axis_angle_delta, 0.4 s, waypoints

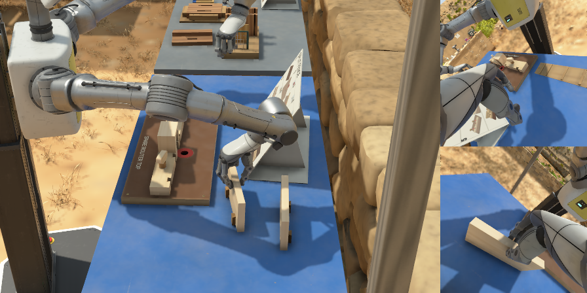R 548 -406 878, -1 0 -100, -100 10 1, 15, tips 16 33 134, 26 63 135, 8 64 135, -11 44 64. L 663 240 973, 0 0 -100, 70 71 0, 19, tips 16 -25 122, 17 -76 124, 7 -47 80, -11 -44 71. Camera 227 -1806 1923, 16 82 -54, 98 -20 -1

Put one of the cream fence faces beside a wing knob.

right position: -1.4 2.2 4.4; rotation: 0.05 -0.02 -1.00 1.4; gripper: 0.0; thumb: 0.2 2.2 -0.7; index: -0.2 -1.1 -0.4; middle: -0.2 -1.0 -0.5; ring: 0.0 0.1 -0.2
left position: 0.0 0.0 0.0; thumb: 0.0 0.0 0.0; index: 0.0 0.0 0.0; middle: 0.0 0.0 0.0; ring: 0.0 0.0 0.0
